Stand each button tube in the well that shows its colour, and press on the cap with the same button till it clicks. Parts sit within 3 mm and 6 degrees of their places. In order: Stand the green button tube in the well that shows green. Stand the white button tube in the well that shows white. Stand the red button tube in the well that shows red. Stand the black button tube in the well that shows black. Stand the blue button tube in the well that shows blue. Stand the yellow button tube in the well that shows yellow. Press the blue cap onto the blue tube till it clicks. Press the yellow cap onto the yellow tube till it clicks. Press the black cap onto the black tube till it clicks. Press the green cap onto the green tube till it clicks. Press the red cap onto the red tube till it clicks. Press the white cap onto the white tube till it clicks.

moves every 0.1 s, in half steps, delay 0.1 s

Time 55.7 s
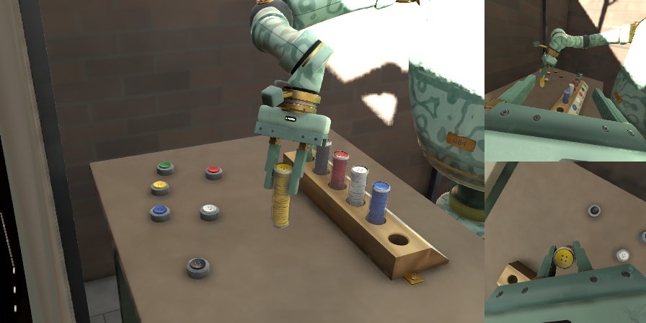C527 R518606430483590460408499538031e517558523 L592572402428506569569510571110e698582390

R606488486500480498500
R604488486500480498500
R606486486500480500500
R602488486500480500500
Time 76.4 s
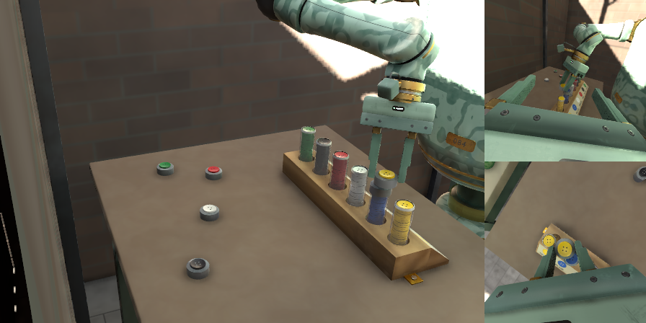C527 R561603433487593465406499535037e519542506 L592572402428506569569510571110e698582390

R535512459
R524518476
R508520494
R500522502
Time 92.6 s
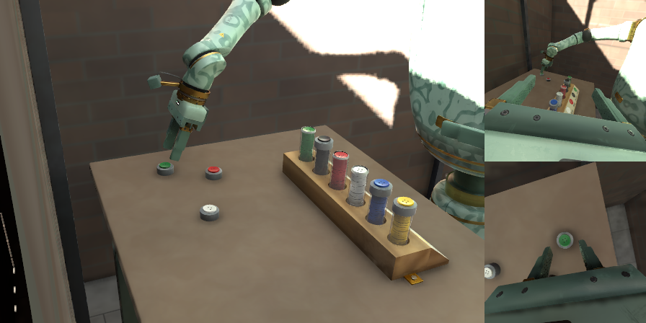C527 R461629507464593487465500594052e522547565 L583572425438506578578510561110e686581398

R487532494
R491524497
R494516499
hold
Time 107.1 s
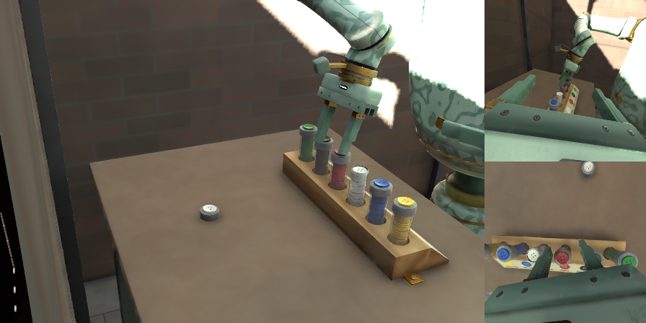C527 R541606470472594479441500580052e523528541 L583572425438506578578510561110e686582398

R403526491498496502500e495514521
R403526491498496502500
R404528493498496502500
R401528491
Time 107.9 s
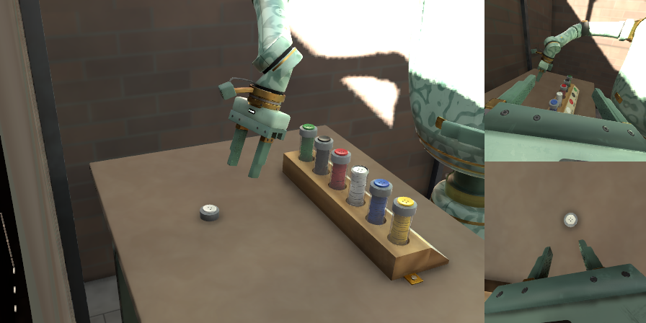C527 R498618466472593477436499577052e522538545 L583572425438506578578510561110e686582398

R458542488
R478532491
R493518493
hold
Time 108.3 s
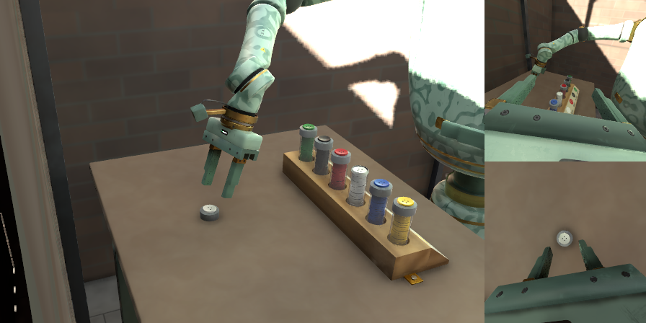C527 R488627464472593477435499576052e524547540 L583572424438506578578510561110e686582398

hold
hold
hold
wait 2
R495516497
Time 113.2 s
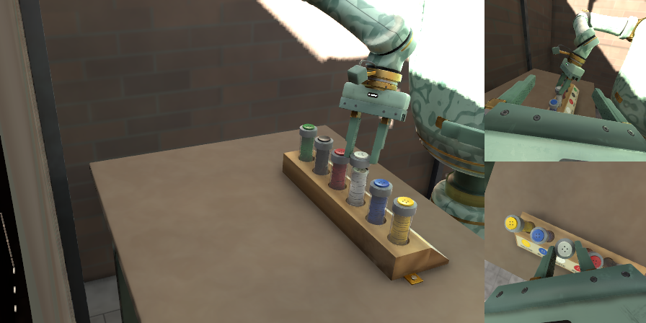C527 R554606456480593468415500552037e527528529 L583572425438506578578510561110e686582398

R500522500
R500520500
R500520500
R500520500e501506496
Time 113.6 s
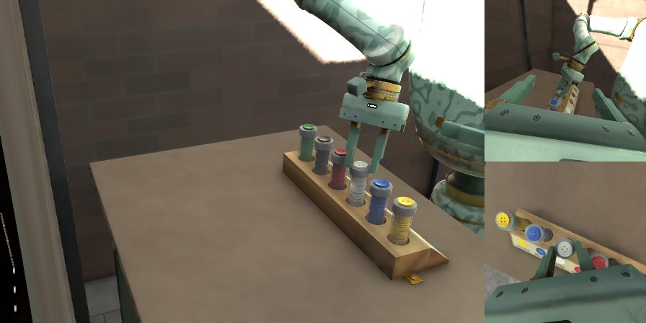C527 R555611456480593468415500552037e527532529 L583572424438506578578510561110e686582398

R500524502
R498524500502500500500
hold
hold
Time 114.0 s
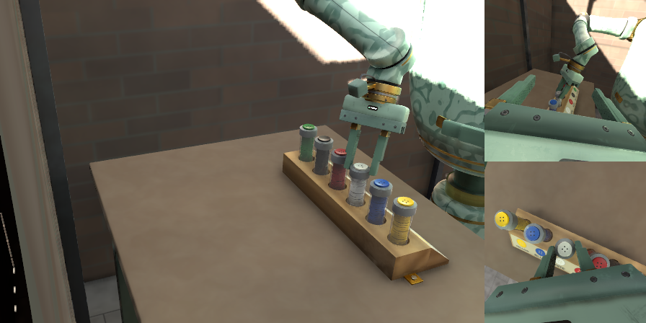C527 R555611456479592467415499552037e527532528 L583572425438506578578510561110e686582398

hold
R498514502
R498506502504500497515
R500504500
hold
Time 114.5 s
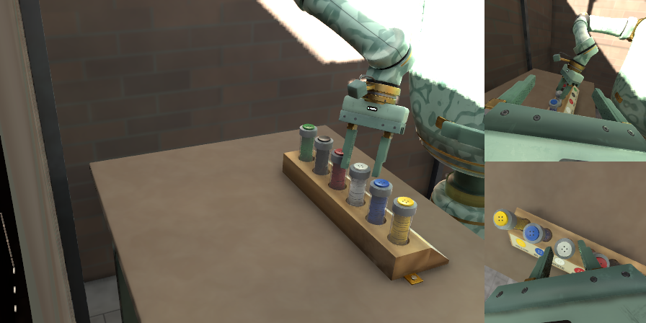C527 R554612456480592468415499552052e527532528 L583572424438506578578510561110e686582398

hold
R500494502
R501478504
R503458510500500500528
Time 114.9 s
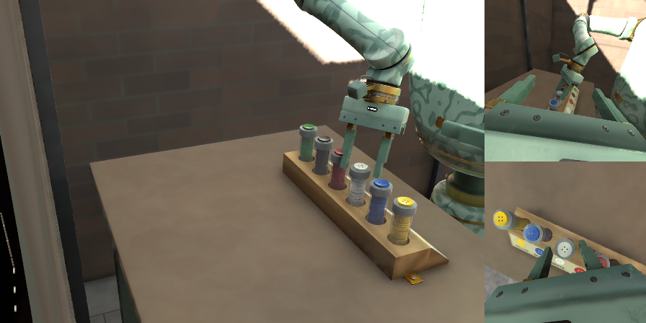C527 R555611456480593468415499552052e527532528 L583572424438506578578510561110e686582398

R510440525
R519428542
R522428549
R522432549
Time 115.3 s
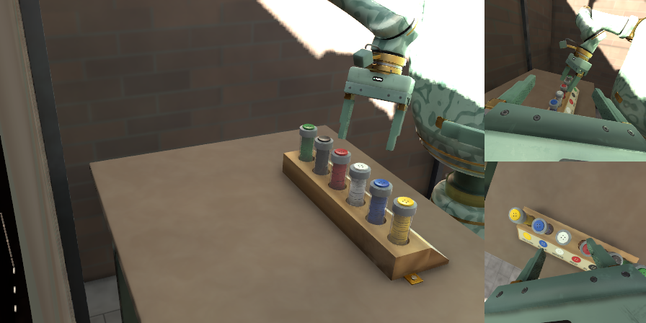C527 R557597463480592468415500552080e526523533 L583572424438506578578510561110e686582398

R516450538
R510466525
R506484511
R503496504
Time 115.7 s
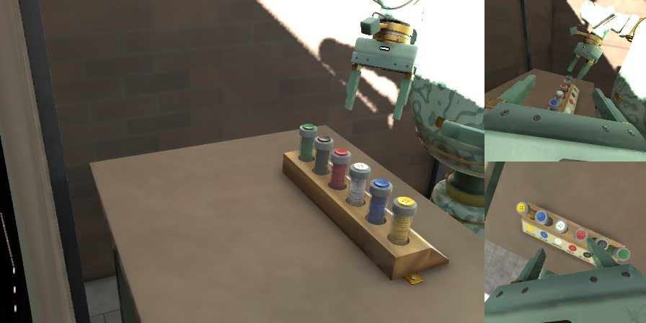C527 R560588470480592468415500552080e526516539 L583572425438506578578510561110e686582398

hold
hold
hold
hold
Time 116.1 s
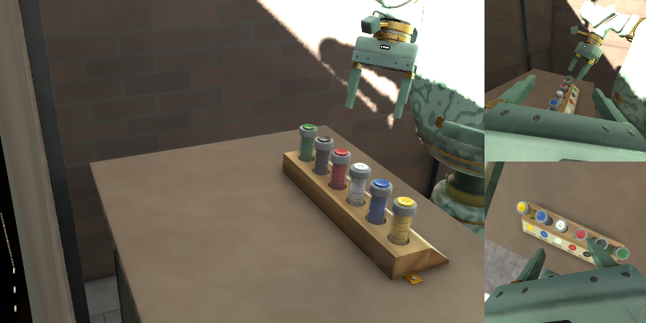C527 R561588470480593468415500552080e526515539 L583572425438506578578510561110e686582398

hold
hold
hold
hold
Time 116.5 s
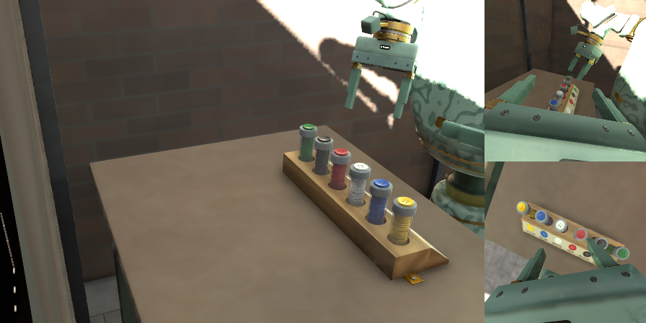C527 R561588470480593468415500552080e526515539 L583572424438506578578510561110e686582398

done
